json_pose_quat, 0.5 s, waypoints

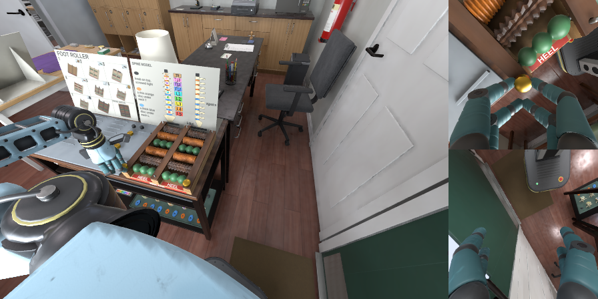R 316 -301 264, 0 0 -100, 16 99 0, 112, tips 19 -66 131, 19 66 131, -19 66 131, -19 -66 131. L 181 547 72, 0 -1 -100, -43 -90 1, 19, tips 19 17 131, 19 -18 131, -19 -7 127, -19 5 127. Base. Head 33 49. Camera 117 43 551, 55 36 -75, 55 -84 0
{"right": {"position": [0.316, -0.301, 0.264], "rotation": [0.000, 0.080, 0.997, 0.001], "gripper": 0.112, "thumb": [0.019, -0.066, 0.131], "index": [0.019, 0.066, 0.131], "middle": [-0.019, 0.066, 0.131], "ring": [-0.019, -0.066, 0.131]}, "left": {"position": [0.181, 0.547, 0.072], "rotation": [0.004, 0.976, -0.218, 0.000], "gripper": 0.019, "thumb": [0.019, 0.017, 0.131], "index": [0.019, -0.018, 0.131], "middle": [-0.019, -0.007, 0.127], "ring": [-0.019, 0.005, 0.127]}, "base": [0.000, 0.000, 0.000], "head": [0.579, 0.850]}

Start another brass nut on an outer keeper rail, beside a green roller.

{"right": {"position": [0.316, -0.300, 0.264], "rotation": [0.001, 0.072, 0.997, 0.001]}, "left": {"position": [0.184, 0.553, 0.072], "rotation": [0.003, 0.917, -0.399, -0.002], "gripper": 0.005, "thumb": [0.018, 0.008, 0.127], "index": [0.020, -0.004, 0.126], "middle": [-0.019, -0.003, 0.126], "ring": [-0.019, 0.002, 0.126]}}
